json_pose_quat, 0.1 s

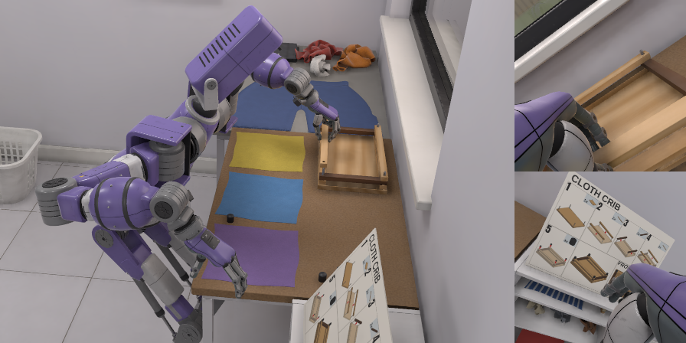R 336 -466 203, 0 0 -100, 100 0 0, 96, tips 15 -12 123, 21 106 124, 4 106 125, -13 107 122. L 356 452 99, 3 -1 -100, -96 -27 -2, 17, tips 13 -29 125, 24 -60 125, 6 -61 125, -10 -43 56. Base. Camera 766 -1519 1209, -27 80 -53, 94 33 3
{"right": {"position": [0.336, -0.466, 0.203], "rotation": [0.001, 0.707, 0.708, -0.001], "gripper": 0.096, "thumb": [0.015, -0.012, 0.123], "index": [0.021, 0.106, 0.124], "middle": [0.004, 0.106, 0.125], "ring": [-0.013, 0.107, 0.122]}, "left": {"position": [0.356, 0.452, 0.099], "rotation": [0.003, -0.796, 0.605, -0.014], "gripper": 0.017, "thumb": [0.013, -0.029, 0.125], "index": [0.024, -0.060, 0.125], "middle": [0.006, -0.061, 0.125], "ring": [-0.010, -0.043, 0.056]}, "base": [0.000, 0.000, 0.000]}

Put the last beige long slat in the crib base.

{"left": {"position": [0.356, 0.453, 0.099], "rotation": [0.002, -0.799, 0.601, -0.010], "gripper": 0.002, "thumb": [0.016, -0.051, 0.118], "index": [0.022, -0.050, 0.122], "middle": [0.006, -0.052, 0.121]}}
